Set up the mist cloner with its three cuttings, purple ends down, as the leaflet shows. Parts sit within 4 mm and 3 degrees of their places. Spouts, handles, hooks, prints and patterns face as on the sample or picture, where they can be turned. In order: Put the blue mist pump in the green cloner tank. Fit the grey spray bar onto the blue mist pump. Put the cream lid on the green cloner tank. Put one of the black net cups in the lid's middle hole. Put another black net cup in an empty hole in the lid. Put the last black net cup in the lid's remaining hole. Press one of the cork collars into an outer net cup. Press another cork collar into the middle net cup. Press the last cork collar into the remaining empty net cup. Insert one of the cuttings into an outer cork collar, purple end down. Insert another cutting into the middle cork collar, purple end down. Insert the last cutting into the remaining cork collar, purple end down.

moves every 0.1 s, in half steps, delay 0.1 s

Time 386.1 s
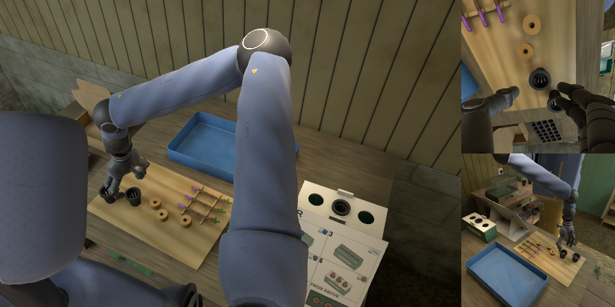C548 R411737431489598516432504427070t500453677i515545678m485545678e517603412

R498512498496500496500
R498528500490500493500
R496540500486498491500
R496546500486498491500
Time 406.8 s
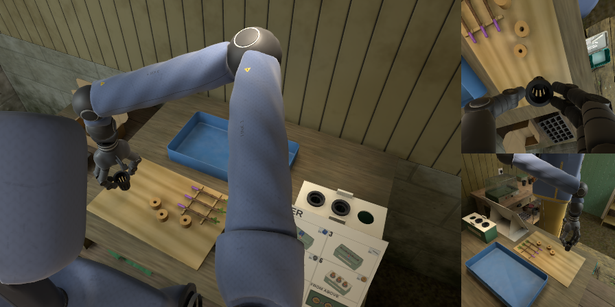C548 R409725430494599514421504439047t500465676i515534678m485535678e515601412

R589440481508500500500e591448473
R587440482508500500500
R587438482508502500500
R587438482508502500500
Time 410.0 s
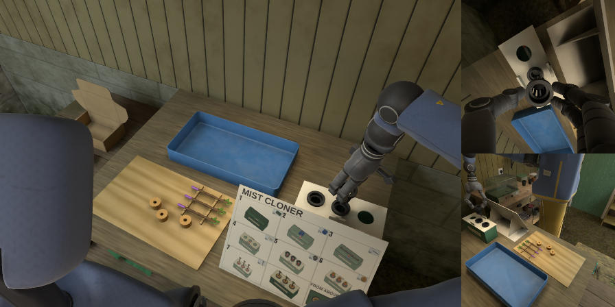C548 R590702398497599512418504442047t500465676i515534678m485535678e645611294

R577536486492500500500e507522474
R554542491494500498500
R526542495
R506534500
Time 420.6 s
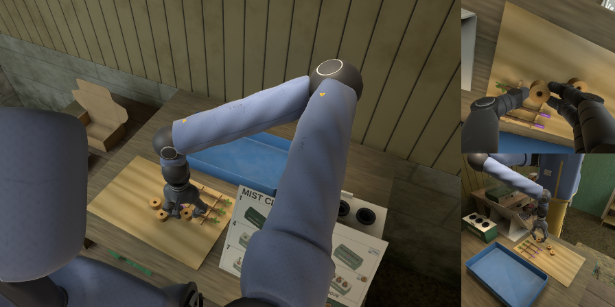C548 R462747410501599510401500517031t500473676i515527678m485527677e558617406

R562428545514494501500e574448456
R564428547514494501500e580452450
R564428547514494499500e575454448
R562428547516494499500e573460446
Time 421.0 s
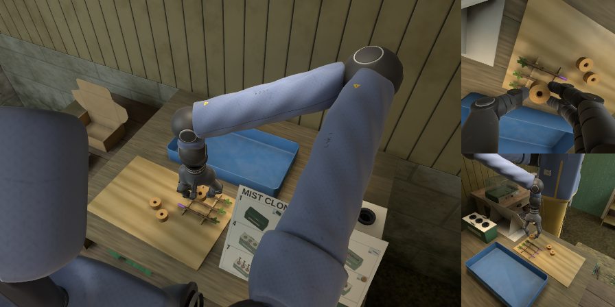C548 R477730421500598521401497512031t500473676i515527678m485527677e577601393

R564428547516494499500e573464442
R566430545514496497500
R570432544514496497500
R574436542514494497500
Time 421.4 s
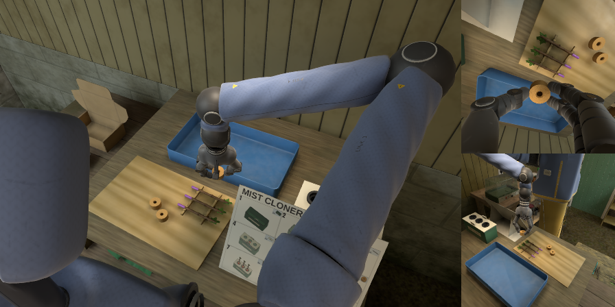C548 R492715431500595532400497507031t500473676i515527678m485527677e592593380

R582444536512494495500e577486430
R590456527510496493500e571490430
R597476511504496494500e569504430
R600494493498496492500e571514430
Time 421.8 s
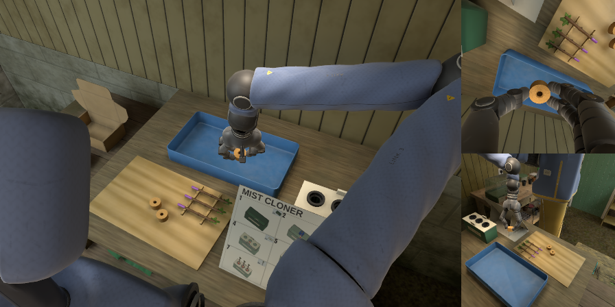C548 R512704439501592539400500503031t500473676i515527678m485527677e608591365

R601506475492496494500e566520429
R596512463488494497500e566524425
R594512455486494497500e564526423
R592514449484496499500e556522423
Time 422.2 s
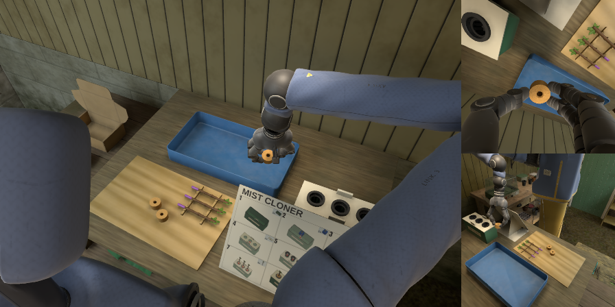C548 R534706433502595532400502498031t500473676i515527678m485527677e622595348

R589516445482496499500
R587516445480494499500
R587518443480494501500
R583520446482494501500e539528432
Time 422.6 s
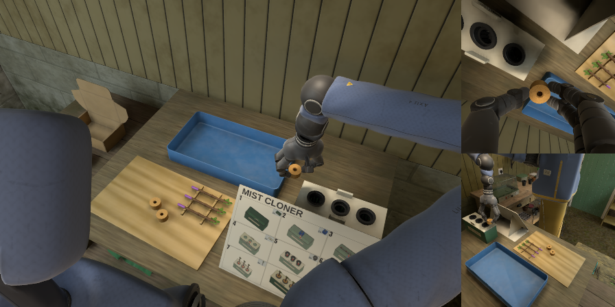C548 R555710421500598519400502494031t500473676i515527678m485527677e633601331

R568530456484496501500e526522453
R547540470488498499500
R521542485
R504534496
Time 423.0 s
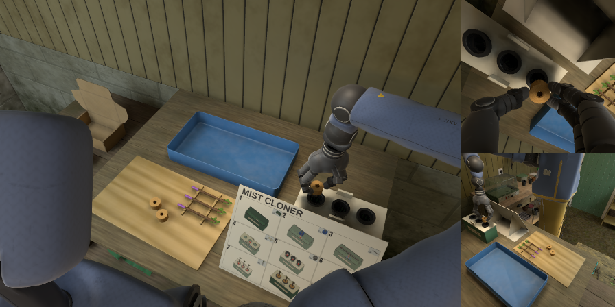C548 R568717412499600510400499491031t500473676i515527678m485527677e636604325

R498518498
R498504496500500500500
R498498496
hold
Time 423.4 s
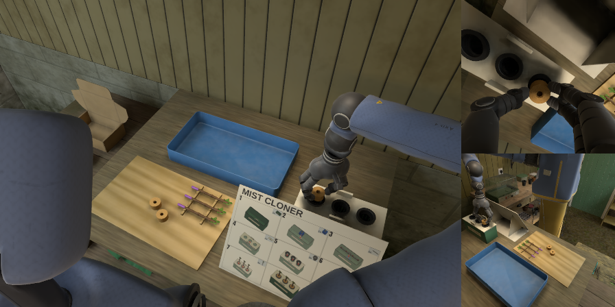C548 R569722412499600509400500491031t500473676i515527678m485527677e636607325

hold
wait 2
R496496498
R496496500
R496496500
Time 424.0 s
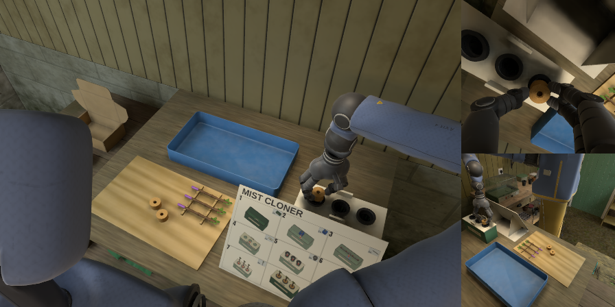C548 R568722412499600509400500491031t500473676i515527678m485527677e636607325

hold
hold
R496506498
R494514500500498500500
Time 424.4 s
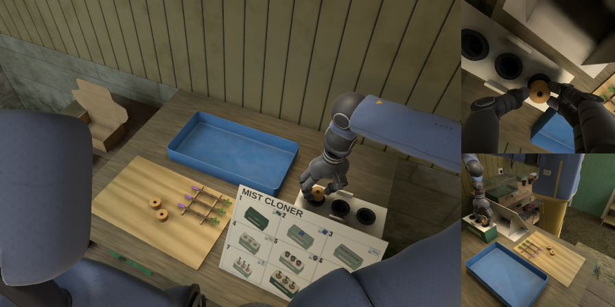C548 R568722412499600509400500491031t500473676i515527678m485527677e636607326

R494516500
R496510498t500507498i500493498m500493499
R498504498t500502499i500498499m500498499
Rt500499500i500501500m500501500
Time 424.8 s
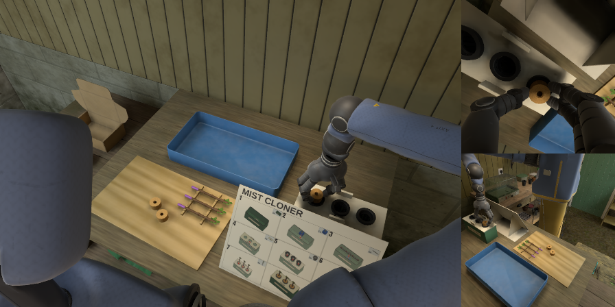C548 R568726412499600509401500490032t500473676i515527678m485527678e636608327

Rt500498500i500502500m500502500
Rt500497500i500504500m500504500
Rt500496500i500505500m500505500
Rt500494500i500505500m500506500
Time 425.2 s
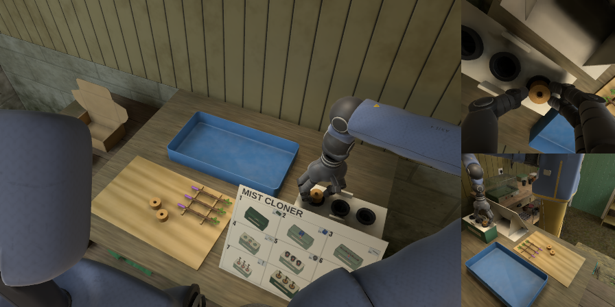C548 R568726412499600509401500490037t500470676i515530678m485530678e636608327

Rm500503500
hold
hold
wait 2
R496482496
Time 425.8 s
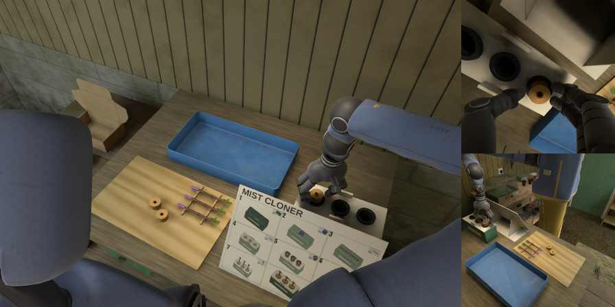C548 R568726412499600509401500490047t500465676i515534678m485534678e636609327

R492464496500500502500e501488490
R482458497498500508500e505488484
R472464495499498514500e507496480
R466480496499498518500
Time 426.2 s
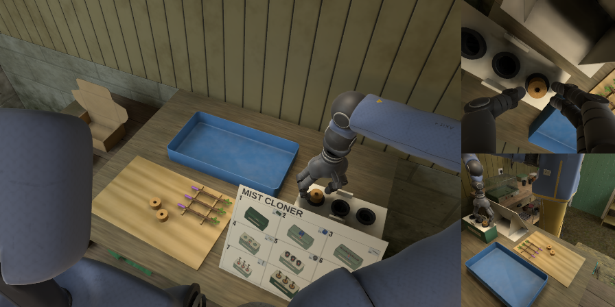C548 R566720412496600508401497490047t500465676i515534678m485534678e636606325

R466494498497498520500
R476508497499498514500
R486516497500500508500
R492520496500500504500
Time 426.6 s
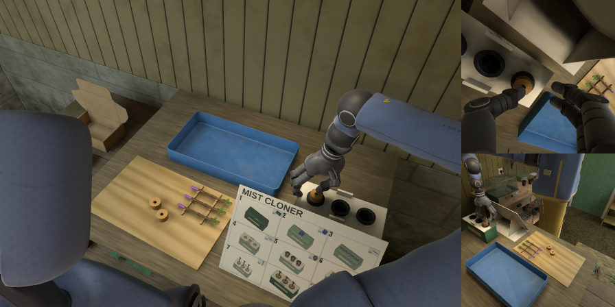C548 R560719412484598507402485489047t500465676i515534678m485534678e638608322

R496520498
R496524498t500498501
R496526496
R498520496
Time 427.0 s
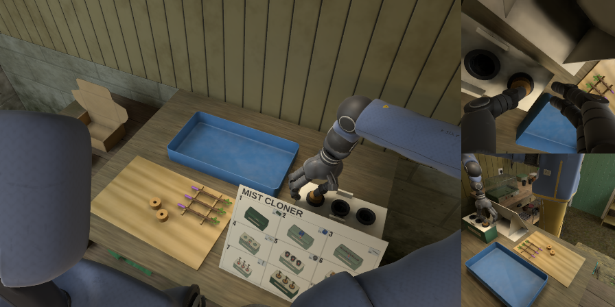C548 R559723412483598507402484489044t500467675i515534678m485534678e638610323

R496516496t500495503
R494508498t500494503
R494502498t500493503
R494500498t500493503
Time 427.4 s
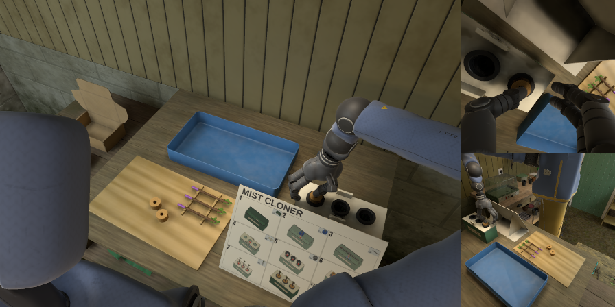C548 R559723411484598508402485489044t500467675i515534678m485534678e638610323

R494498496t500493503
R496496496
R498494496t500494502
R498494496t500496501
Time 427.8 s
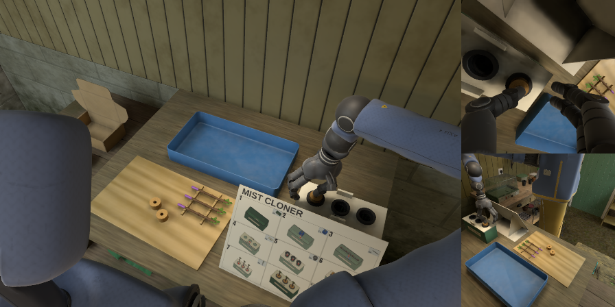C548 R558722412483598507402484489049t500463678i515534678m485534678e638610323

R496492496
Rt500499499
Rt500503498
Rt500504498
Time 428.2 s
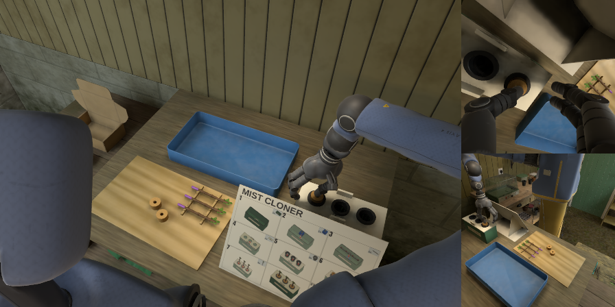C548 R558721411482598507402483489051t500460678i515534678m485534678e638610322

hold
R498494500
R498480500t500501500e500490496
R494462500t500499500i500502500m500502500
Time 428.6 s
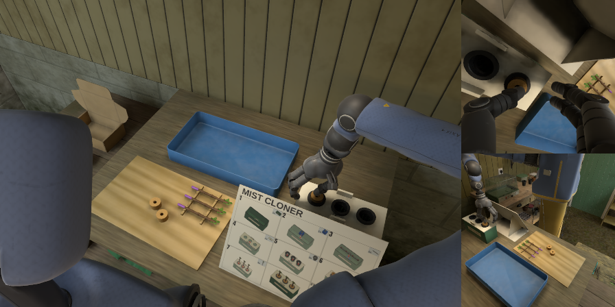C548 R558720411482598507402483489048t500464677i515534678m485534678e638609322

R476448509504498498500
R455444522508498496500
R432454540514498491500e473468551
R414470550517496489500e460466572
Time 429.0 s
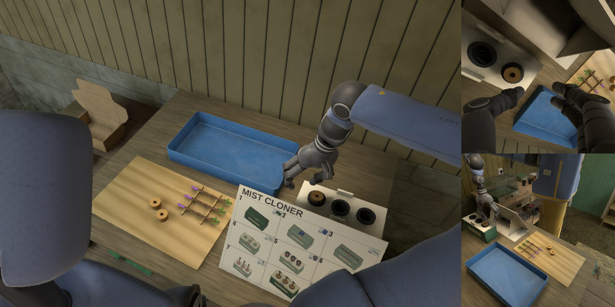C548 R552710415484598511402486487050t500463677i515536678m485536678e636605325

R407480555519494489500e452468581
R407480553519494489500
R408478549519494489500
R408480547519496489500
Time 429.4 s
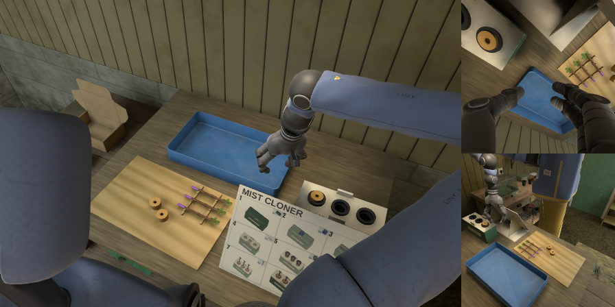C548 R530706429493596526402498481051t500463677i515536678m485536678e622595348

R406480547518496491500e432476582
R404482543516494493500e426474578
R400484537514494493500e428478574
R397488527512494495500e427486570
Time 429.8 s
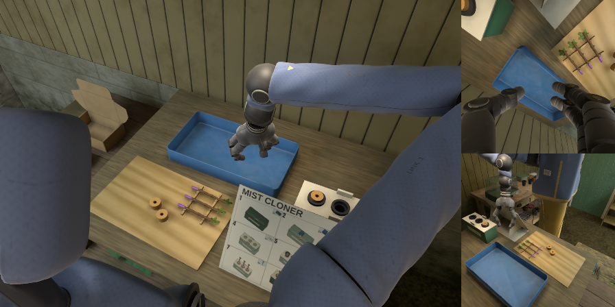C548 R510702440498593536403507478051t500463677i515536678m485536678e605589367

R396498511508492500500e431494562
R398510497502492502500e437504557
R403526481496492502500e439514555
R408540471494492502500e441522553
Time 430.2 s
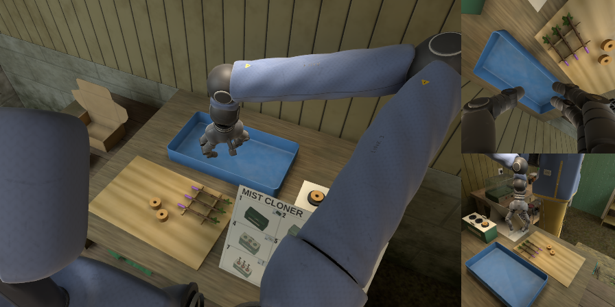C548 R488705440496593538404507472051t500463677i515536678m485536678e588588381

R414548464494492500500
R416554460492490500500
R420556458492492500500
R424558458492492500500e440540545
